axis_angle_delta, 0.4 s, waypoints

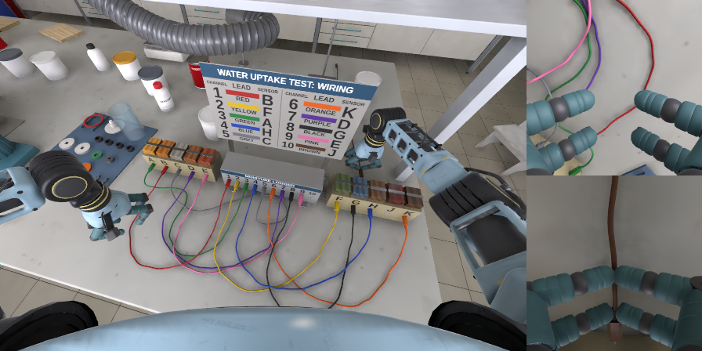R 578 -347 25, 1 -1 -100, -8 -100 1, 0, tips 19 -7 108, 19 7 108, -19 9 108, -19 -9 108. L 319 338 131, 0 0 -100, -56 83 0, 28, tips 19 22 109, 19 -22 109, -19 -22 109, -19 22 109. Base. Head 0 56. Camera 124 0 645, 56 0 -83, 0 -100 0

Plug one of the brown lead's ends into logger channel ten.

right position: 0.3 0.0 3.0; rotation: 0.59 0.80 -0.15 0.3; thumb: 0.0 0.4 -0.2; index: 0.0 -0.6 -0.4; middle: 0.0 -0.6 -0.4; ring: 0.0 0.6 -0.4
left position: 0.0 0.0 0.0; thumb: 0.0 0.0 0.0; index: 0.0 0.0 0.0; middle: 0.0 0.0 0.0; ring: 0.0 0.0 0.0
base: 0.0 0.0 0.0
